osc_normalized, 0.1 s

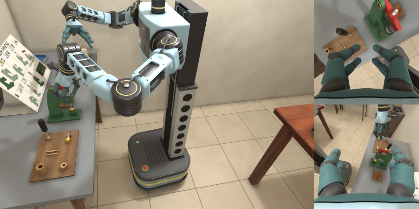R 421 -141 1103, -7 89 -46, 98 16 15, 112, tips 19 -66 131, 19 66 131, -19 66 131, -19 -66 131. L 498 130 996, 28 -13 -95, -63 -78 -7, 26, tips 18 21 131, 19 -21 131, -19 -21 131, -19 21 131. Base. Camera 352 908 1574, -25 -71 -66, -95 30 4

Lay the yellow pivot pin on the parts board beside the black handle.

[0.000, 0.000, 0.000, 0.000, 0.000, 0.000, -1.00, 0.000, 0.000, 0.000, 0.000, 0.000, 0.000, 0.000, 0.000, 0.000, 0.000, 0.000, 0.000, 0.014, 0.072, -0.086, 0.055, 0.007, -0.135, 0.53, 0.000, 0.000, 0.000, 0.000, 0.000, 0.000, 0.000, 0.000, 0.000, 0.000, 0.000, 0.000, 0.000, 0.000, 0.000]
